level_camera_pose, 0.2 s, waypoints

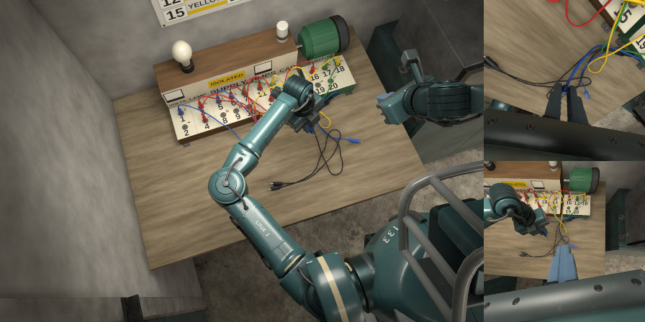R 258 791 417, -24 84 49, 84 -7 54, 0. L 118 1060 476, 21 98 -4, 73 -13 67, 10. Base. Camera 2051, -7 94 33, 100 8 0
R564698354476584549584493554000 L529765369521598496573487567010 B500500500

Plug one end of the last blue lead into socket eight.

L515762370505598518578485561000
